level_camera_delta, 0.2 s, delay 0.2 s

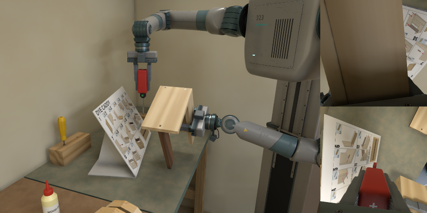R -79 250 1095, 0 100 0, 100 0 -9, 42. L 29 339 950, -94 0 35, -31 48 -82, 75. Base. Camera 538, 0 30 95, 100 0 0

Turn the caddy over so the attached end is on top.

R500499500500500500490 L502538505462500513460 B500500500
